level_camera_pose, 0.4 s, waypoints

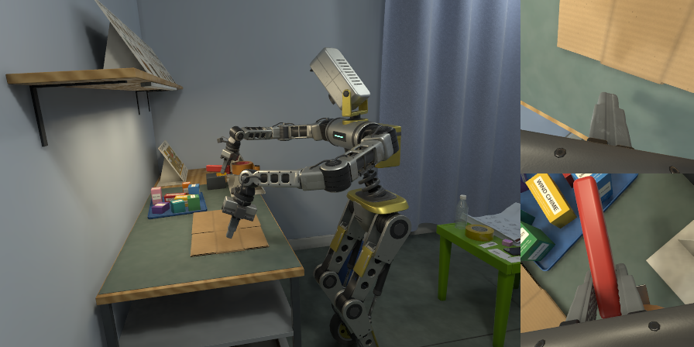R -208 388 1726, -40 91 14, 34 0 94, 22. L -134 476 1110, -40 91 -7, 90 41 15, 0. Base. Camera 556, -1 23 97, 100 6 0
R448597681460591514534500594022 L467619528460591493590541515000 B500500500

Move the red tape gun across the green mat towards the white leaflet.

R448619681461591514534500594011
